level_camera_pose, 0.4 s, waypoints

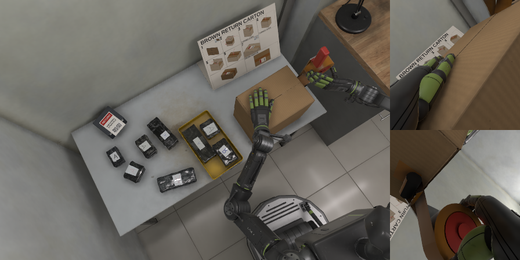R 459 1171 609, -48 -7 87, -86 -13 -49, 96, tips 16 -5 124, 21 111 119, 5 112 123, -13 109 120, -28 107 100. L 222 1307 466, 1 90 44, -3 44 -90, 30, tips 55 -104 74, 27 -145 95, 4 -154 101, -17 -145 96, -40 -123 85. Base. Camera 1482, -6 96 28, 100 6 0
R615793402452493587414487451096t500500500i500500500m500500500r500500500l500500500 L555827367501590544497544410030t500500500i500500500m500500500r500500500l500500500 B500500500

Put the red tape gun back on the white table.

R611785400451492587413495451086t503531502i497494502m499487502r500492502l500501500 L555829366501592540497540409028t503502501i500503503m500507507r500503505l501501501
